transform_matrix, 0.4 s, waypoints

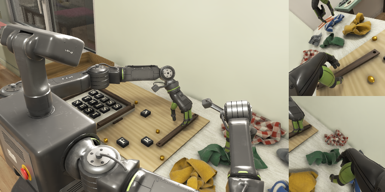R 481 -386 157, 0 0 -100, 100 -2 0, 29, tips 15 16 124, 15 77 126, 6 43 74, -10 40 66, -22 39 59. L 574 -115 64, 0 0 -100, -3 100 0, 32, tips 15 -23 125, 24 -70 125, 7 -71 126, -10 -40 66, -22 -39 59. Base. Camera -211 -552 724, 66 54 -52, 66 -75 5
right matrix: 0.018 1.000 -0.004 0.481 1.000 -0.018 0.003 -0.386 0.003 -0.004 -1.000 0.157; gripper: 0.029; thumb: 0.015 0.016 0.124; index: 0.015 0.077 0.126; middle: 0.006 0.043 0.074; ring: -0.010 0.040 0.066; little: -0.022 0.039 0.059
left matrix: -1.000 -0.025 0.000 0.574 -0.025 1.000 0.005 -0.115 0.000 0.005 -1.000 0.064; gripper: 0.032; thumb: 0.015 -0.023 0.125; index: 0.024 -0.070 0.125; middle: 0.007 -0.071 0.126; ring: -0.010 -0.040 0.066; little: -0.022 -0.039 0.059
base: 0.000 0.000 0.000

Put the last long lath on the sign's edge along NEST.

right matrix: 0.018 1.000 -0.004 0.481 1.000 -0.018 0.002 -0.385 0.002 -0.004 -1.000 0.157; gripper: 0.030; index: 0.015 0.077 0.125; little: -0.021 0.039 0.060
left matrix: -1.000 0.008 0.006 0.576 0.008 1.000 0.007 -0.122 -0.006 0.007 -1.000 0.052; gripper: 0.033; index: 0.024 -0.070 0.126; ring: -0.010 -0.040 0.065; little: -0.021 -0.039 0.059
